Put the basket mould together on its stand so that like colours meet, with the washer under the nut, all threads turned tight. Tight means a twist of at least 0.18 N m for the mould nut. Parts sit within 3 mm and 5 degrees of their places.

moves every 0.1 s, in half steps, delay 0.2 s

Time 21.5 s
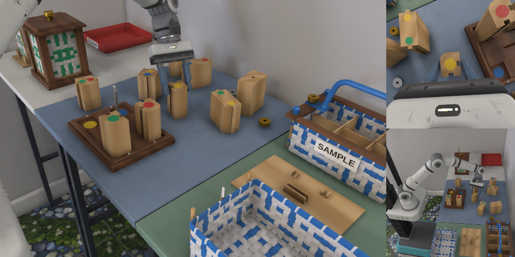C534 R492613455519587454408500461044e439519411

hold
hold
hold
R497462498500510500500
R489426496500522500500
R475414488500546500500
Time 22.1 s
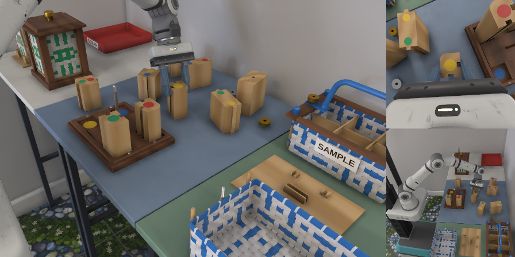C534 R491611455518586453407500463044e438519411

R460430482500570500500
R451450482500582500500
R445460480499584502500
R439472477499584502500
R438480479499584502500
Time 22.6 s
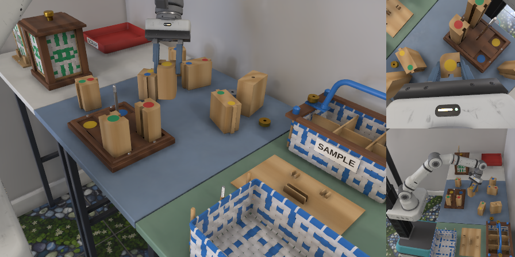C534 R481594451491587451402500519044e439514406

R437486478500584500500
R437490481500584500500
R437496481500584500500
R439500482500584500500
R441502483502584501500
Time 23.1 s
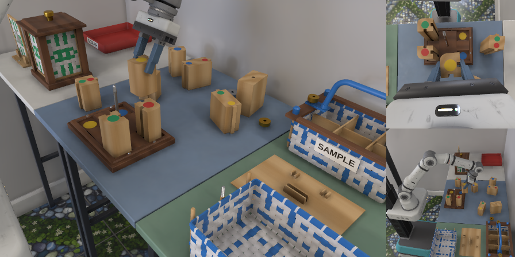C534 R466591446460587470440500580044e437505395

R443504484502584501500
R445506483500584500500
R447508484500584500500
R447512484500582500500
R450514483500582500500
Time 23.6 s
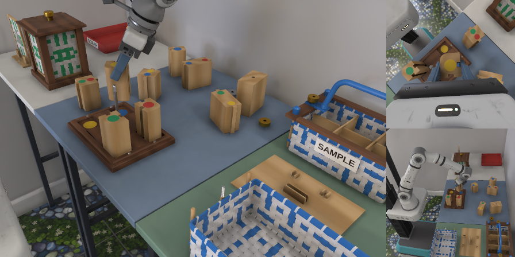C534 R451593442450587506511500599044e429492379

R448520482500582500500
R445524479500578500500
R449534476500558500500
R459540479500536500500
R476528489500516500500
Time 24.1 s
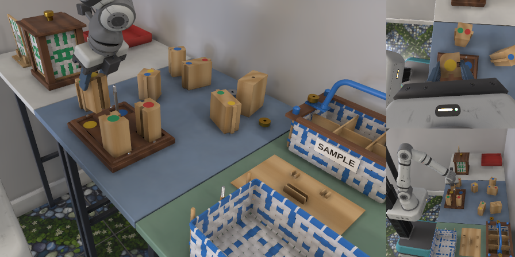C534 R438599437465587535571500571044e415484364

hold
R500500500
hold
R500502500
R500514500
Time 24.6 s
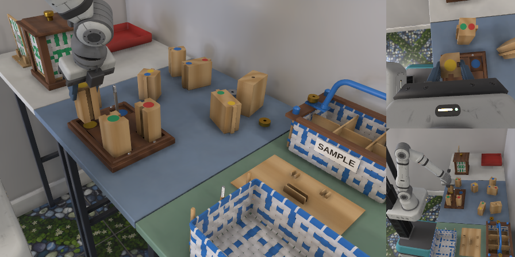C534 R435603435467587538576500565044e414484363

R500528500
R502532501
R500524500
R501512498
hold
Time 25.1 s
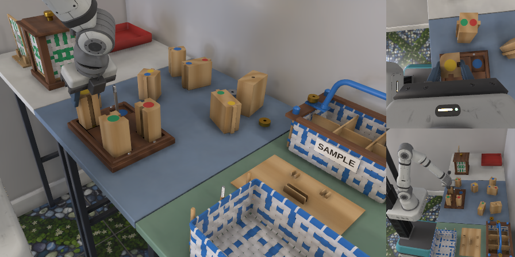C534 R435609435467587538576500566044e417486367

R500500500
hold
R500500500500500500510
hold
hold
hold
